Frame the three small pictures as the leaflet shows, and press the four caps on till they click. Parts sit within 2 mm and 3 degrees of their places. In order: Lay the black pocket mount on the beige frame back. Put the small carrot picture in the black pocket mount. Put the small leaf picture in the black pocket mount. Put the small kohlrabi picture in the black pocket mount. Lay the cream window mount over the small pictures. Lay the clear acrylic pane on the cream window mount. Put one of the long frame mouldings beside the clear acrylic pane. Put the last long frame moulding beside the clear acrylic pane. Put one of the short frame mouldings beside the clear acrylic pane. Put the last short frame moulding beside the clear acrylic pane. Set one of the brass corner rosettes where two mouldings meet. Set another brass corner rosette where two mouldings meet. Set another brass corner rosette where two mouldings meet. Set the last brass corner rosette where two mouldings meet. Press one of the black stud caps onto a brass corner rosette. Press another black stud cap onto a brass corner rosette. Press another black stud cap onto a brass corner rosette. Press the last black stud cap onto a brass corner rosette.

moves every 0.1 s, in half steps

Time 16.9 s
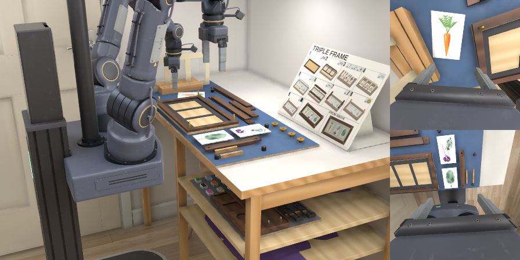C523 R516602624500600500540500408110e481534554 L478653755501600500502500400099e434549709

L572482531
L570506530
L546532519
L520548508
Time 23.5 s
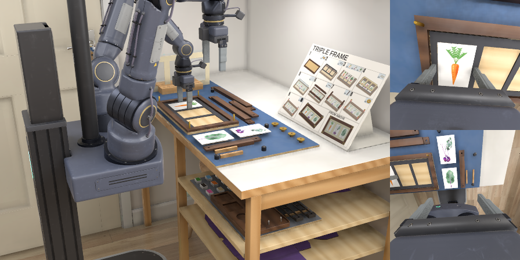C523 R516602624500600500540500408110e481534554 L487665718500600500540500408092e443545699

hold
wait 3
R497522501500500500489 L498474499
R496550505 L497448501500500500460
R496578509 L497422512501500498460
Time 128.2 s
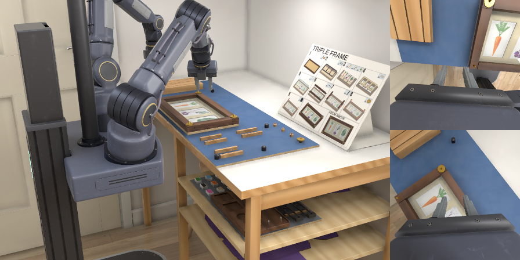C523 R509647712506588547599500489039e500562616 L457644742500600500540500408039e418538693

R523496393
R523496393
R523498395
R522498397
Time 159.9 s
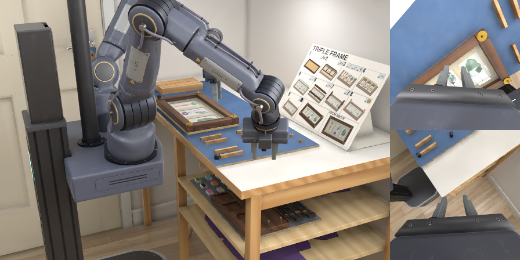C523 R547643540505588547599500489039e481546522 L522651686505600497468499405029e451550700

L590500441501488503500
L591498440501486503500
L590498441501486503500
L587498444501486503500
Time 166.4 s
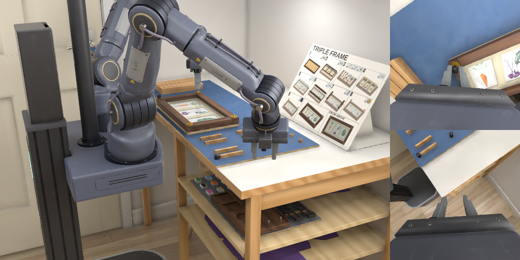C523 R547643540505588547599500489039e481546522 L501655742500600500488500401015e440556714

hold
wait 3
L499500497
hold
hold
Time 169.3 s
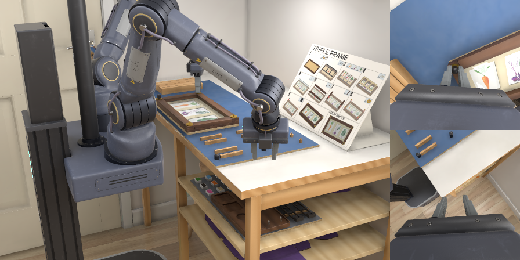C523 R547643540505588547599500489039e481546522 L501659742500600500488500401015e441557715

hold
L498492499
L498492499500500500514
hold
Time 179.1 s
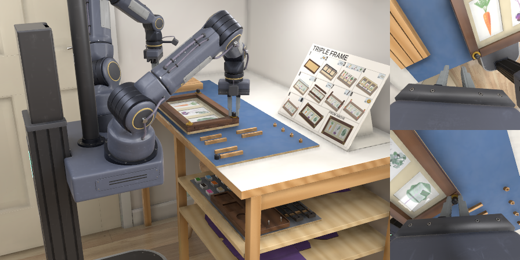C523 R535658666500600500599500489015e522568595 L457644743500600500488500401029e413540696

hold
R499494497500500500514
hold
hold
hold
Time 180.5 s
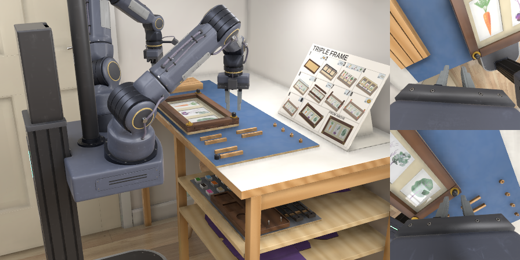C523 R534652661500600500598500482029e520563590 L457644743500600500488500401029e413540696

R475490395500542500500
R472496392500544500500e476454419
R472500392499544502500e471458422
R474500393499544502500e463458427
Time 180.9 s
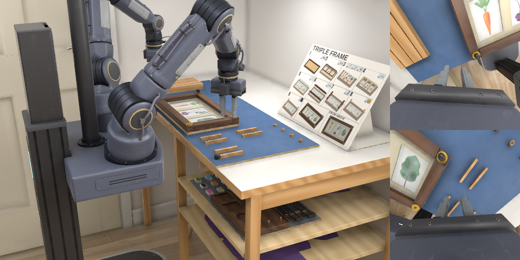C523 R528651638500600500587500451029e514552572 L457644742500600500488500401029e413540696

R473498395500544500500e455460430
R471498394500544500500
R472500392499544502500
R472500392499544502500
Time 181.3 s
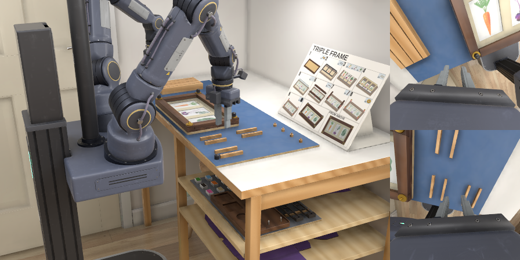C523 R522651616500600500566500425029e502543557 L457644742500600500488500401029e413540696

R473500395500542500500
R475504402500540500500
R481524428499528502500
R489546457497518501500
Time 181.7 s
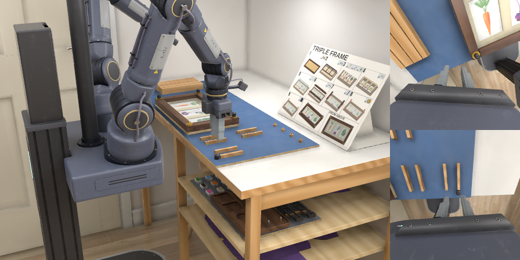C523 R518652597500600501544500410029e490539547 L457643742500600500488500401029e413540696

R495550481
R498540495
R499522497
R499506497
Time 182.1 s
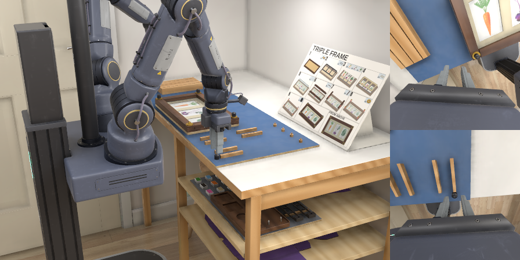C523 R517662593500600500540500408029e497541550 L457644742500600500488500401029e413540696

hold
hold
hold
R500512500
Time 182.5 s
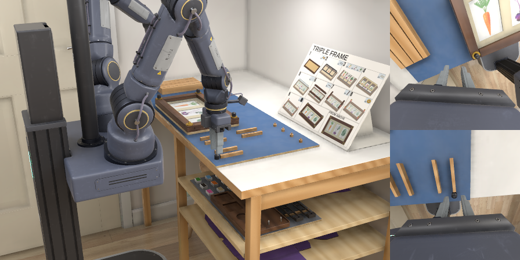C523 R517662593500600500540500408029e497541550 L457643742500600500488500401029e413540696

R499524502
R499528502
R498524499
R498514499
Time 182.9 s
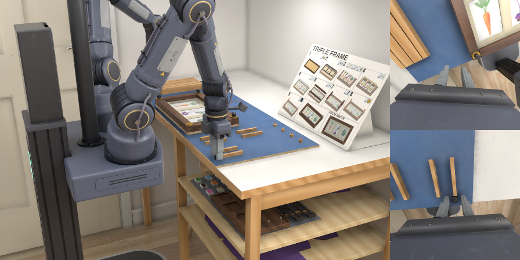C523 R517668594500600499540500408029e502543553 L457643742500600500488500401029e413540696

R498504499
hold
R499498497502500501471
hold
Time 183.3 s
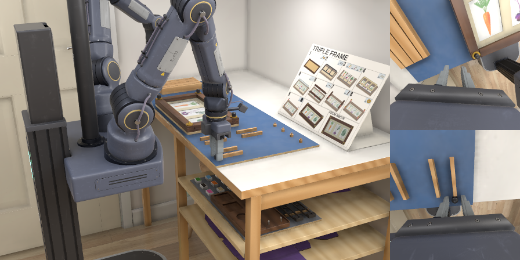C523 R517668594500600500540500408029e502544553 L457643742500600500488500401029e413540696

hold
hold
hold
hold
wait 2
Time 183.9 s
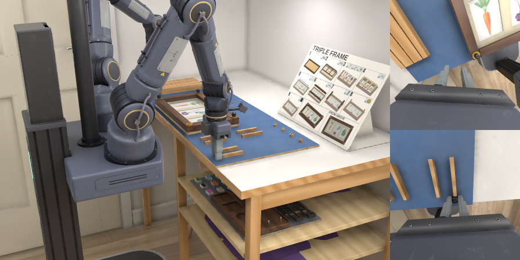C523 R517668594500600500540500408015e502544553 L457643742500600500488500401029e413540696

R499476497
R498448499
R494424509
R489416522
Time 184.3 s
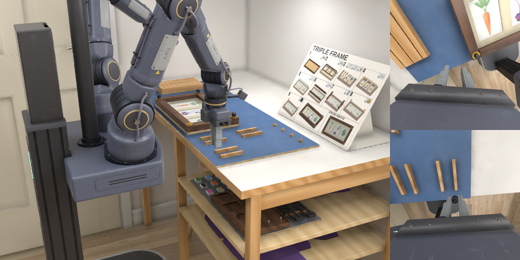C523 R517658594500600500540500408014e493540548 L457643742500600500488500401029e413540696

R475444552
R461476586500500500500
R455494601
R457498601
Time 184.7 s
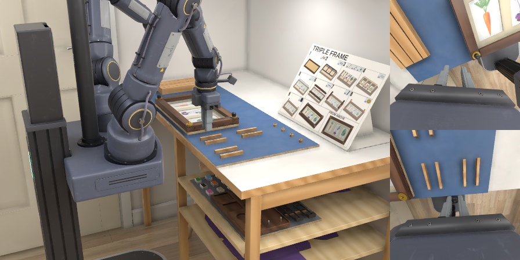C523 R509650613500600500540500408014e494539555 L457644743500600500488500401029e413540696

R455498601e539514574
R455498601e533516578
R455498601e525516583
R458498595e515518581
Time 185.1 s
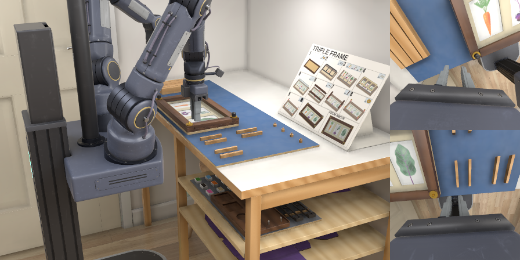C523 R499650635500600500540500408014e501542572 L457643742500600500488500401029e413540696

R462502584
R471508566
R483518538
R493526512
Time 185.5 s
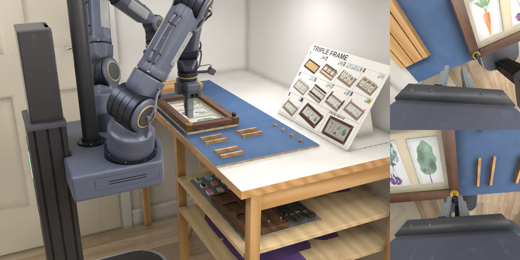C523 R494653648500600500540500408014e502546586 L457644743500600500488500401029e413540696

R500520500
hold
R499500497
hold
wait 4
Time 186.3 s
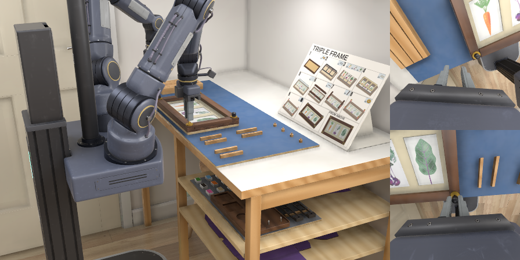C523 R494655648500600500540500408014e503547587 L457644743500600500488500401029e413540696

R499502497
R498506499
R498510499
R501510498
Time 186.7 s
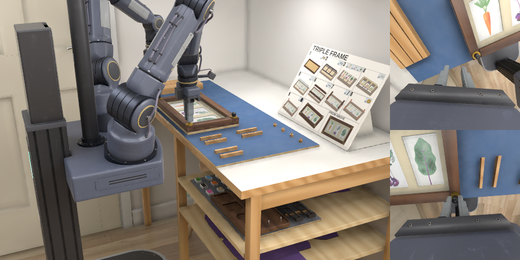C523 R494657648500600500540500408014e503547589 L457644743500600500488500401029e413540696

R499510497
R499512497
hold
hold
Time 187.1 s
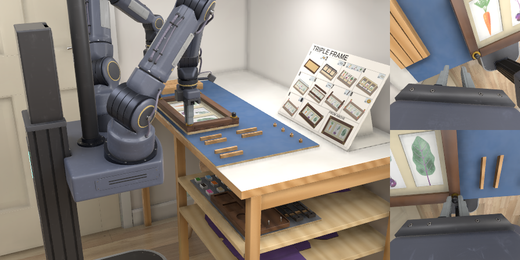C523 R494658648500600500540500408014e503548590 L457644743500600500488500401029e413540696

hold
R501506498
R501512498
R501516498
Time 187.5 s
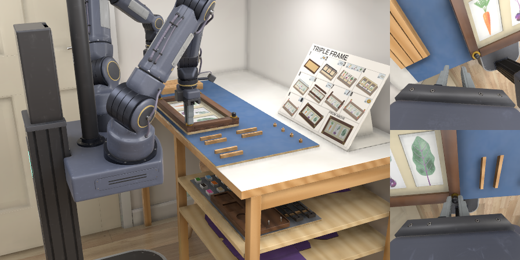C523 R494658648500600500540500408015e503548590 L457643742500600500488500401029e413540696

R501518498
R499518497
R499514497
R499504497
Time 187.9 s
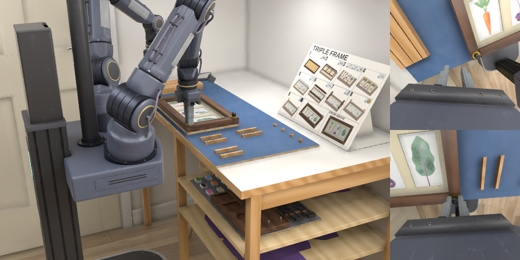C523 R494659648500600500540500408015e503548590 L457644742500600500488500401029e413540696

R499492497
R499490497
hold
hold
hold
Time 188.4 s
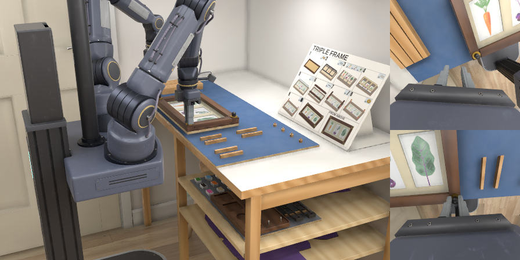C523 R494659648500600500540500408014e503548590 L457643743500600500488500401029e413540696

R499494497500500500514
hold
hold
hold
hold
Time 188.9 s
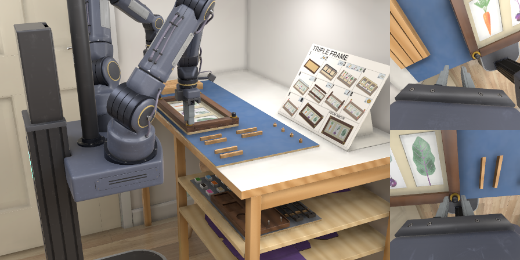C523 R494658648500600500540500408028e503548590 L457643742500600500488500401029e413540696

hold
hold
R499500497
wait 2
R499476497
R499450497500500500540
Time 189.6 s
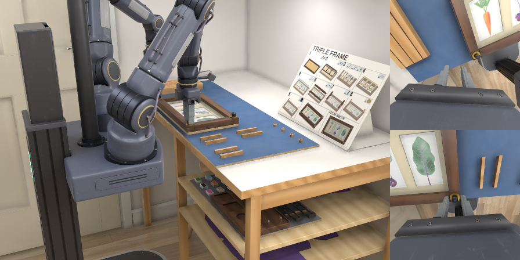C523 R494656648500600500540500408028e503547588 L457644743500600500488500401029e413540696

R499422497500500500540
R501406498500500500540
R498402499500500500540
R498410499500500500533e483484463
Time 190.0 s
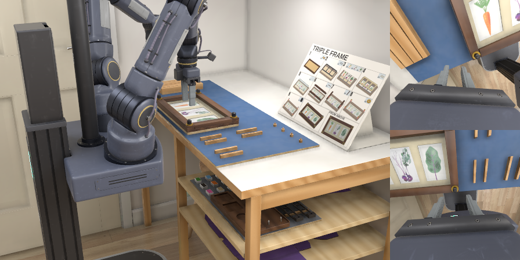C523 R494640648500600500540500408054e498541579 L457644742500600500488500401029e413540696

R499428497e490490472
R500452496
R499476497
hold
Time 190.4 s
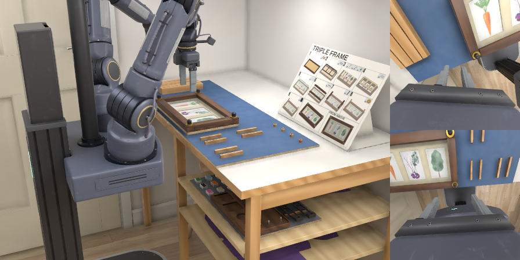C523 R494626648500600500540500408079e496540574 L457644743500600500488500401029e413540696

hold
hold
hold
hold
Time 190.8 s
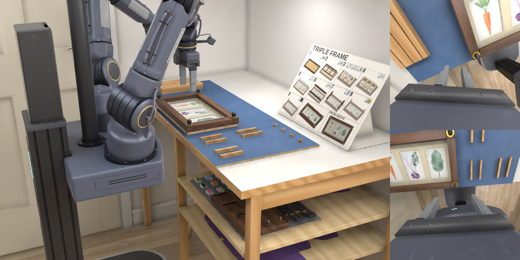C523 R494626648500600500540500408079e496540575 L457644743500600500488500401029e413540696

hold
hold
hold
hold
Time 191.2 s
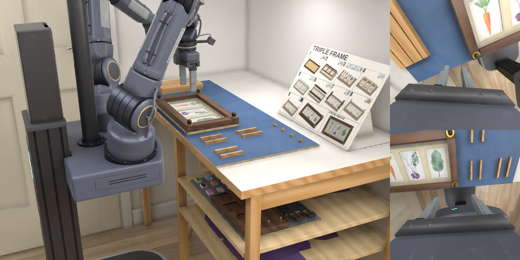C523 R494626648500600500540500408079e496540575 L457644743500600500488500401029e413540696

done
